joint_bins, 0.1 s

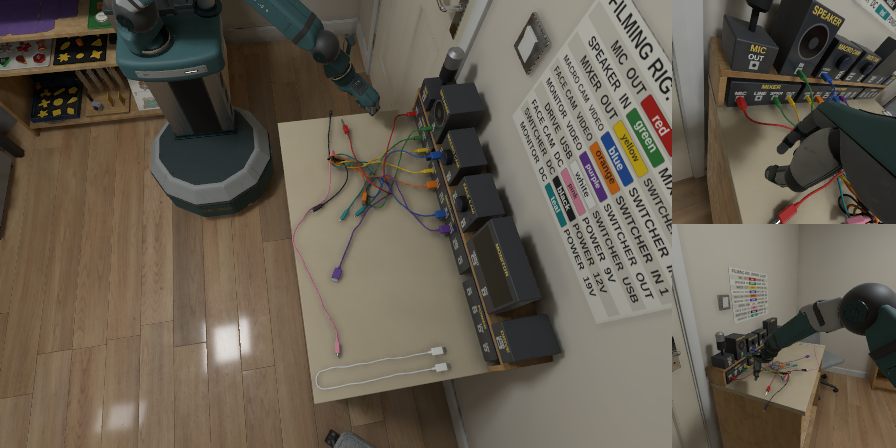R joints -61 39 85 18 25, 370 609 82, -19 17 -97, 75 66 -3, 10, tips 15 29 124, 15 65 126, 6 43 74. Torso joints 506. Base. Camera 1084 372 996, -37 9 -92, 15 99 4

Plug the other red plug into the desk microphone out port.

128 124 136 121 95 29 128 128 128 128 128 128 128 128 128 128 128 128 128
